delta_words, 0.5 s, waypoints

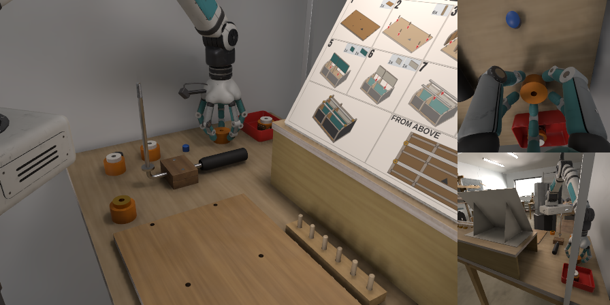R -21 425 965, 0 100 -1, 57 0 82, 57, tips 0 -36 147, 35 -11 147, 22 30 146, -22 30 146, -35 -11 147. Base. Camera 455, 0 45 89, 100 0 0

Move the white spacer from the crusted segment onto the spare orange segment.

R right 6 up 30 away 2 ccw 1 close 6t500504500i495501500m497497500r503496500l505502499 B500500500
